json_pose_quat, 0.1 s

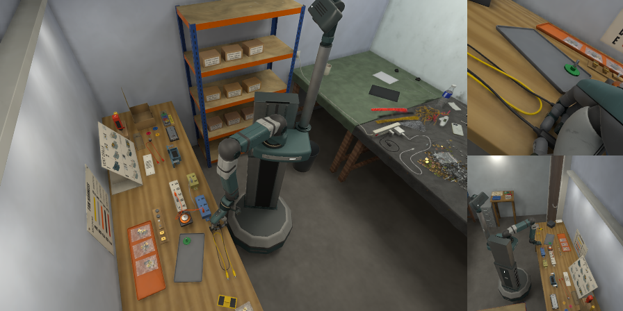R 427 -268 -4, 24 14 -96, 50 -86 0, 5, tips 17 28 106, 19 54 108, 7 44 74. Base. Camera 1029 -130 1311, -66 -6 -75, -9 100 0
{"arm": {"position": [0.427, -0.268, -0.004], "rotation": [0.036, -0.956, -0.259, -0.134], "gripper": 0.005, "thumb": [0.017, 0.028, 0.106], "index": [0.019, 0.054, 0.108], "middle": [0.007, 0.044, 0.074]}, "base": [0.000, 0.000, 0.000]}

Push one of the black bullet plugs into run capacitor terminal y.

{"arm": {"position": [0.426, -0.268, -0.006], "rotation": [0.036, -0.956, -0.258, -0.133], "gripper": 0.004, "thumb": [0.018, 0.031, 0.105], "index": [0.019, 0.054, 0.106], "middle": [0.007, 0.044, 0.072]}}
